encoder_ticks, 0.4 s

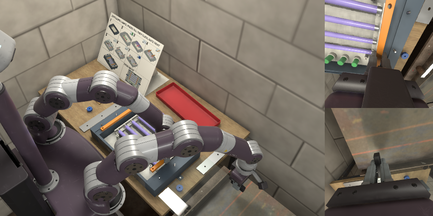R joints 31 41 25 63 0 52 -122, 481 -449 122, -2 1 -100, -100 -1 2, 14. L joints -47 41 24 77 1 38 47, 375 -150 84, 0 -1 -100, 1 -100 1, 15. Torso joints 773. Base. Camera -128 -682 1241, 45 48 -75, 73 -68 -1
2406,2517,2331,2765,2047,2636,657,14,1517,2509,2319,2924,2059,2479,2579,15,773,0,0,2048

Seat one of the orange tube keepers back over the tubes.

2404,2524,2325,2758,2039,2653,664,7,1574,2505,2341,2945,2055,2443,2524,8,773,0,0,2048
